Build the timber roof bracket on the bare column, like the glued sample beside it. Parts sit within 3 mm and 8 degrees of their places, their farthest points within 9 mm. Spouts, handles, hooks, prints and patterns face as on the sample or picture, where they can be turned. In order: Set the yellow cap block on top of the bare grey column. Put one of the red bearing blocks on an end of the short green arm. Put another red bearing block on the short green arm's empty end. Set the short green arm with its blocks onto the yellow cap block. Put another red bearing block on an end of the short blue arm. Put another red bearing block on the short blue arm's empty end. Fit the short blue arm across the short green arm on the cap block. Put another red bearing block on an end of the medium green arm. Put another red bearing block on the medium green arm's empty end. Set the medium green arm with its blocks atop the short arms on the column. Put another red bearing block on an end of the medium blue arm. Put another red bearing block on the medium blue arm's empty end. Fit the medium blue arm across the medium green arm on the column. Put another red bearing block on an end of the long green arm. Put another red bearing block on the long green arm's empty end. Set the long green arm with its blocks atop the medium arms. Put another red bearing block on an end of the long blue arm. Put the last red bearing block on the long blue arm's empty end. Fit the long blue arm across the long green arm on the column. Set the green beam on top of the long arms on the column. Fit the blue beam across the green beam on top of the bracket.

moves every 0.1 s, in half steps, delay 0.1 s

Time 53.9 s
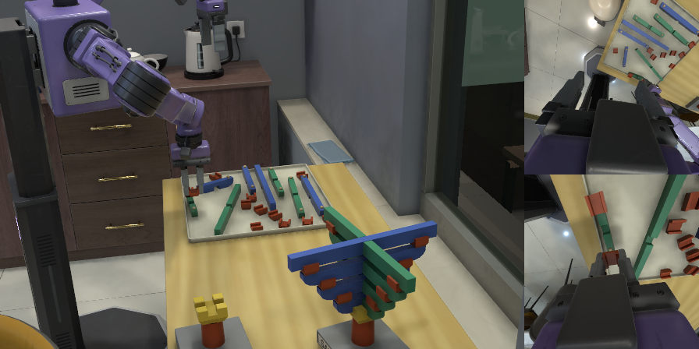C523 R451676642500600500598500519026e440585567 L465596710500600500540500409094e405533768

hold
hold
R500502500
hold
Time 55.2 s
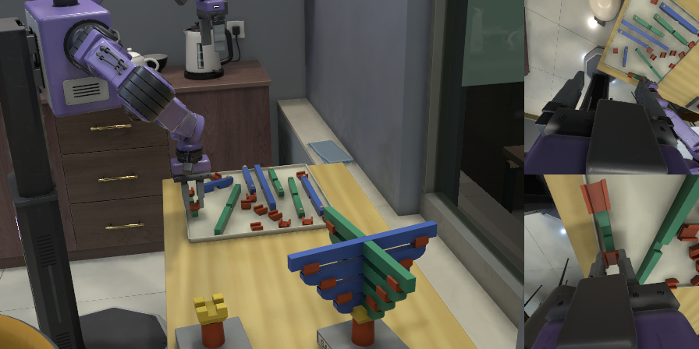C523 R451685641500600500597500522026e441588569 L465596710500600500540500409094e405533768

R500500502
hold
hold
hold
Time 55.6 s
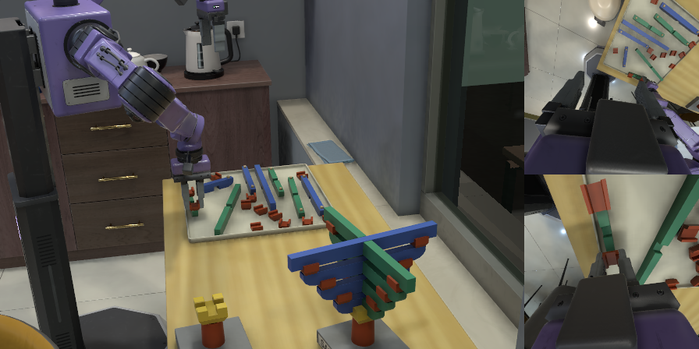C523 R451685641500600500597500522026e441588569 L465596710500600500540500409094e405533768

R500500500500500500510
R500500500500500500508
hold
hold
R500496500
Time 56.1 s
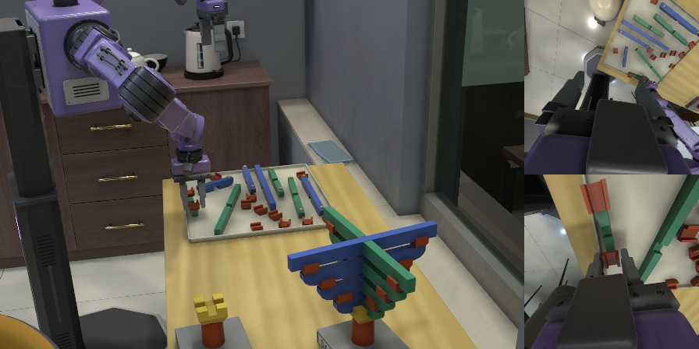C523 R451685641500600500597500522034e441588569 L465596710500600500540500409094e405533768

R500484500
R499468504
R496458520
R491458537
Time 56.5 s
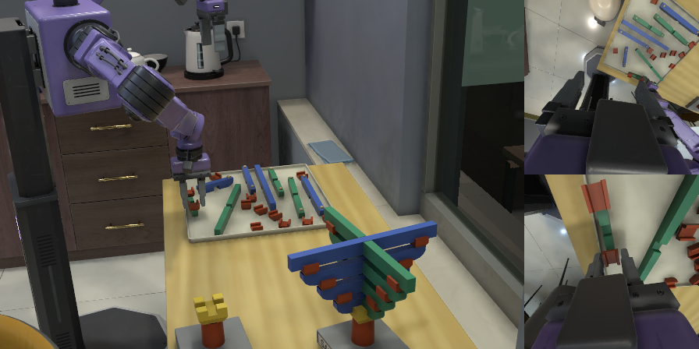C523 R451683641500600500597500522034e441587568 L465596710500600500540500409094e405533768

R488476551500498500500
R487496555
R491508545e531540531
R493512533e520536522
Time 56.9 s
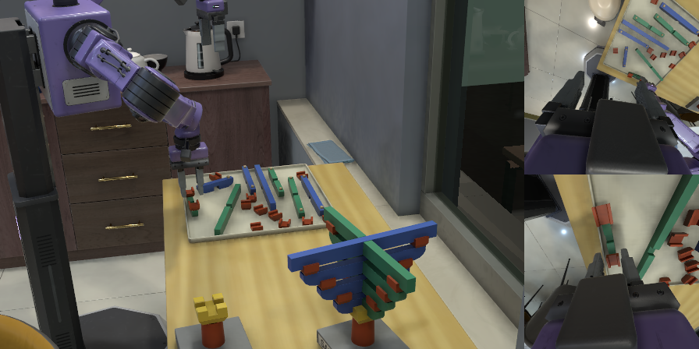C523 R450679648500600500597500523034e444590571 L465596710500600500540500409094e405533768

hold
R496504509
hold
hold
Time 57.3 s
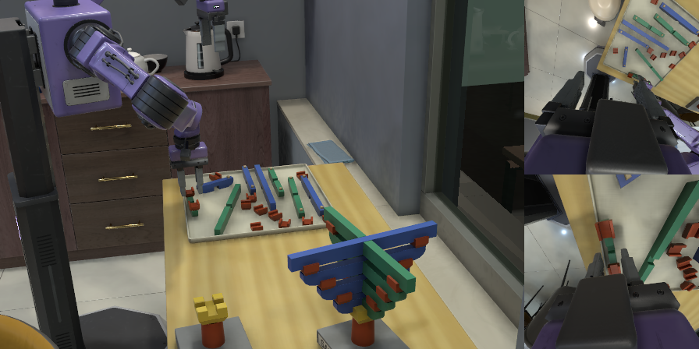C523 R449680652500600500597500523034e447594574 L465596710500600500540500409094e405533768

hold
R500518500500500500489
R498536500
R498546500
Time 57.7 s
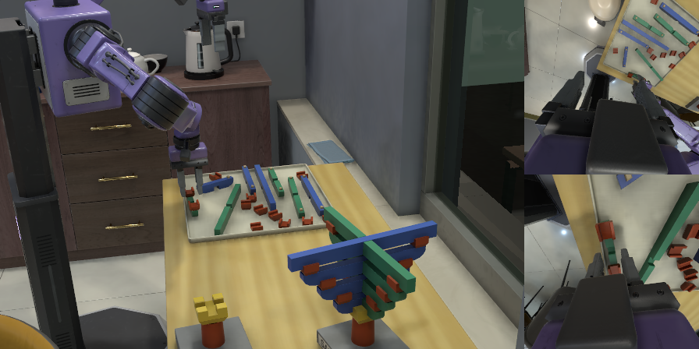C523 R449681652500600500597500523023e447595574 L465596710500600500540500409094e405533768

R498544500
R500534500
R500524500
R500514500
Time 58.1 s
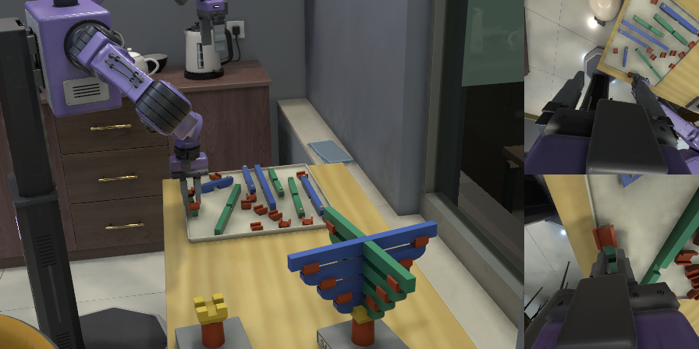C523 R448688652500600500597500523023e448598575 L465596710500600500540500409094e405533768

hold
hold
hold
R500500500500500500477
hold
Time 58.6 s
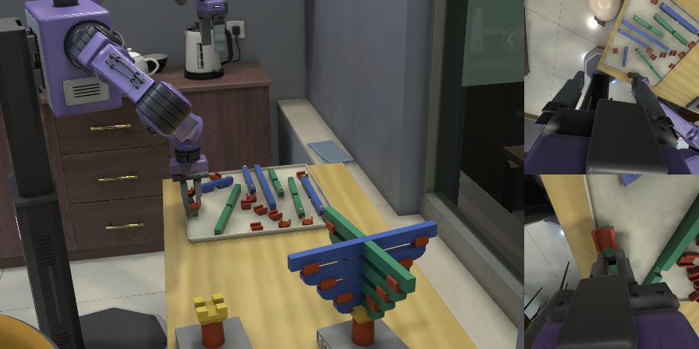C523 R449689652500600500597500523023e448598576 L465596710500600500540500409094e405533768

hold
hold
R500498500
R502484498
R507468493
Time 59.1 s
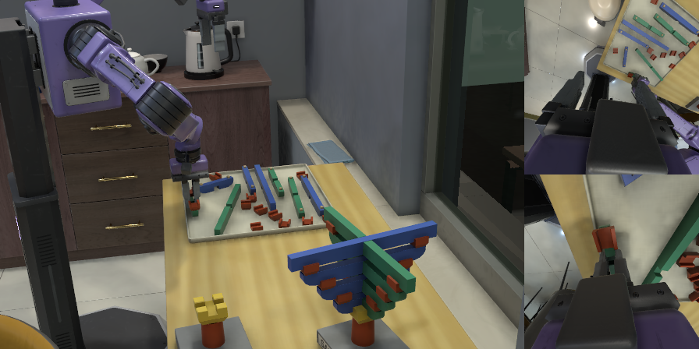C523 R449689652500600500597500523014e448598576 L465596710500600500540500409094e405533768

R525452474
R546444454
R567442430
R581444412
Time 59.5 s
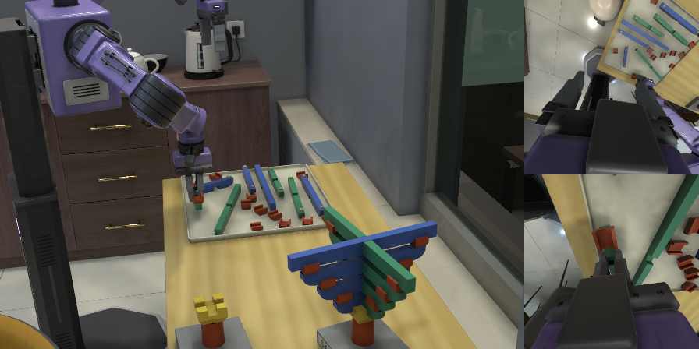C523 R453682648500600500597500523014e446593573 L465596710500600500540500409094e405533768

R587450399
R588456393
R587460389500498500500
R584462384e442448476
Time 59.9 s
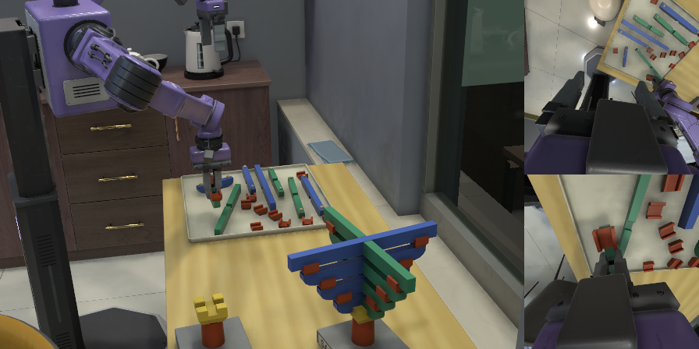C523 R466674632500600500597500523014e436581565 L465596710500600500540500409094e405533768

R579464377e450452484
R574466374
R566470370
R561470367
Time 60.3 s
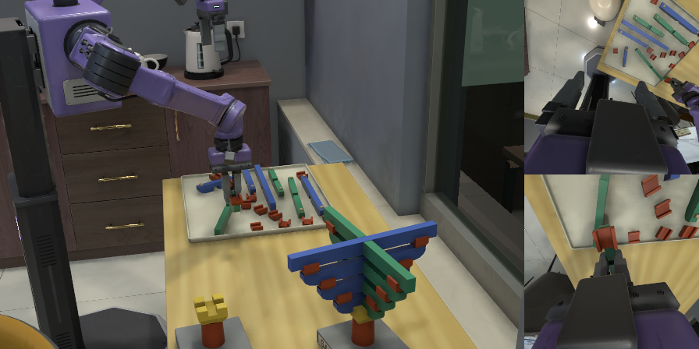C523 R480668610500600500597500524014e426572561 L465596710500600500540500409094e405533768

R553472364
R546472360
R536474358
R528476357
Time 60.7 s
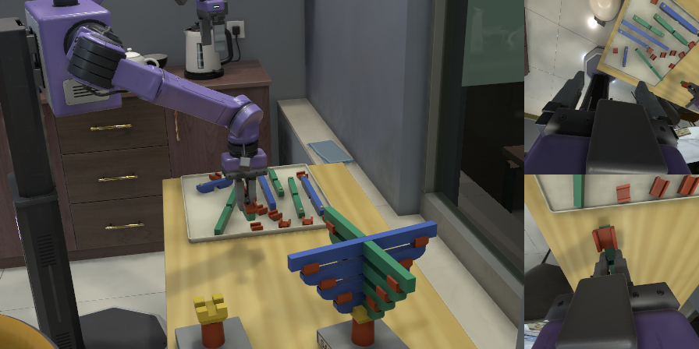C523 R488664591500600500597500524014e421570560 L465596710500600500540500409094e405533768

R521478355500498500500e478486498
R513478354
R505480352
R497480353
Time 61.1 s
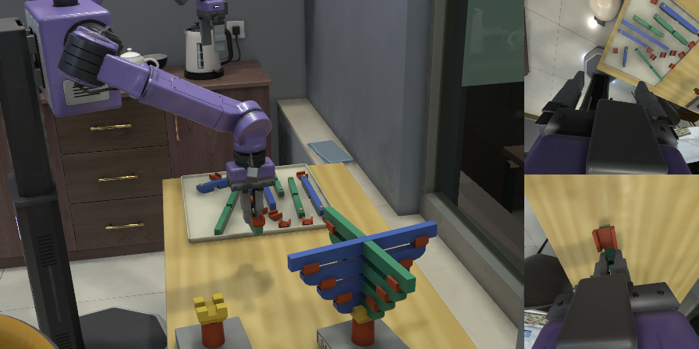C523 R491661568500600501597500525014e417568560 L465596710500600500540500409094e405533768

R488482353
R480484353
R472486356
R465488357
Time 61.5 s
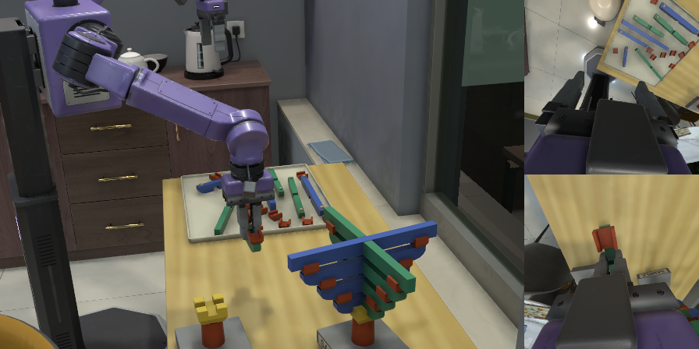C523 R489658542500600501597500525014e414568559 L465596710500600500540500409094e405533768

R459488357
R452490360498498500500
R448494361
R443498366
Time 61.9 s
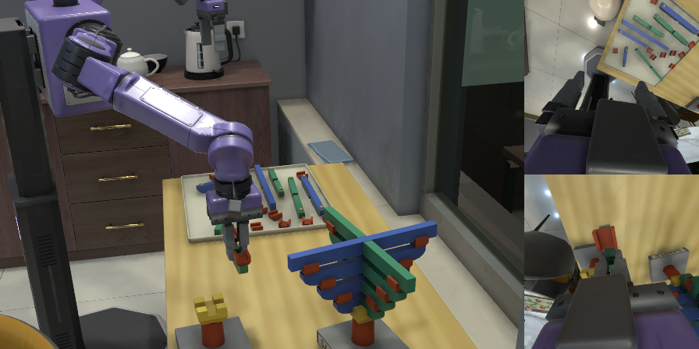C523 R483657522500600501597500525014e414570559 L465596710500600500540500409094e405533768

R446502381
R454504403
R465508430
R476510457
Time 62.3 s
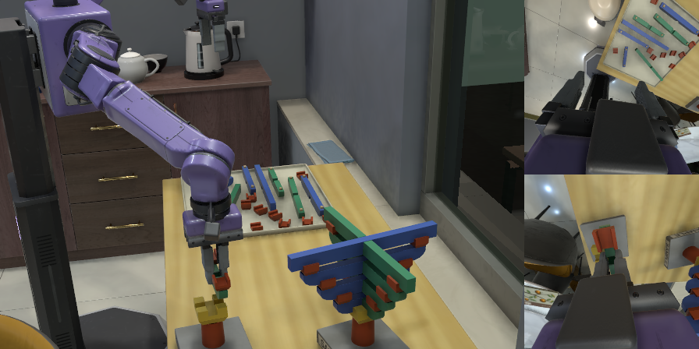C523 R474657504500600501597500526014e417574559 L465596710500600500540500409094e405533768

R488508477
hold
hold
R500500500
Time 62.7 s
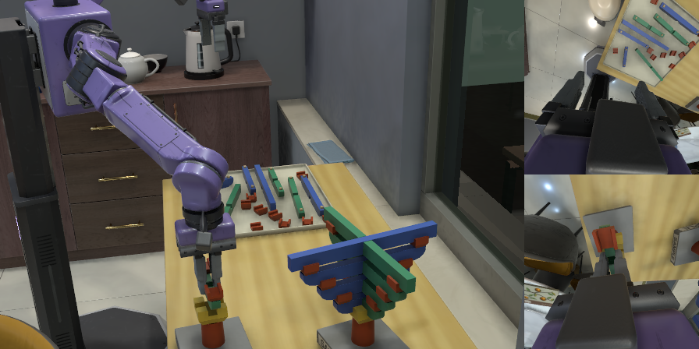C523 R472659499500600500597500526014e420577560 L465596710500600500540500409094e405533768

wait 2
R498504502
R497508504500502498500
R497514504
R498518502
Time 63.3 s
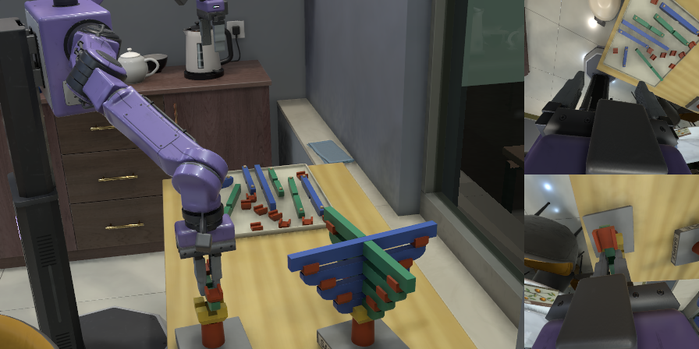C523 R472659499500600500597500525014e420577560 L465596710500600500540500409094e405533768

R498522500
R500522500
R500522500
R500520500
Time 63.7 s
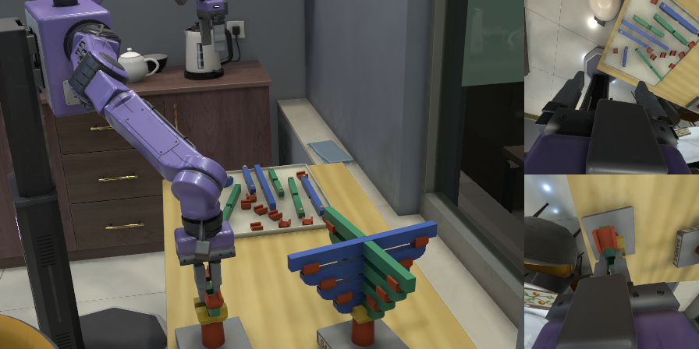C523 R472663500501600500597499525014e421578560 L465596710500600500540500409094e405533768

hold
hold
hold
hold
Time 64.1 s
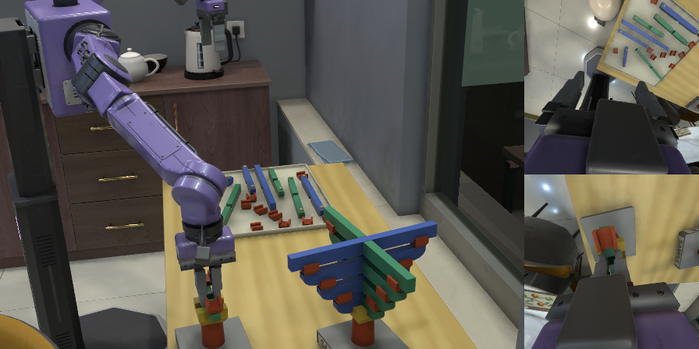C523 R472665499501600500597499525014e422579560 L465596710500600500540500409094e405533768

R500502500500500500521
hold
hold
hold
R498494502
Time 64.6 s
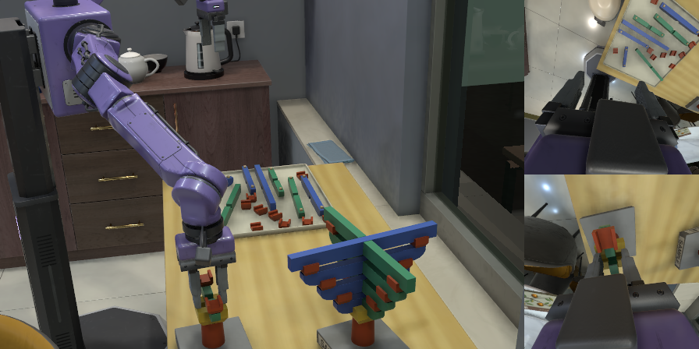C523 R472665499501600500597499525035e422579560 L465596710500600500540500409094e405533768

R498476502
R499454506500502500500
R503432525500510500500
R507420548500520500500
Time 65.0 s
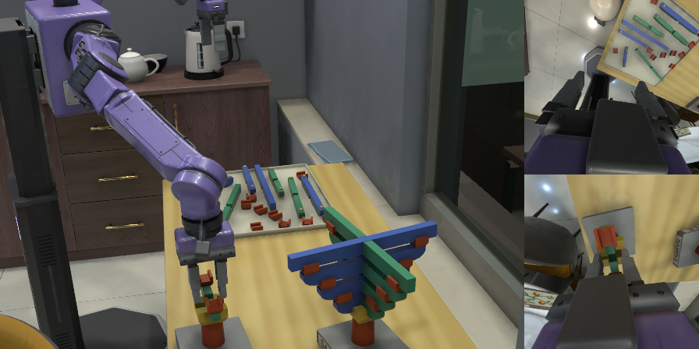C523 R472661500501600500597499524035e421578560 L465596710500600500540500409094e405533768

R512434582500532500500
R517458607500540500500
R520486624500546500500
R523504631500550502500
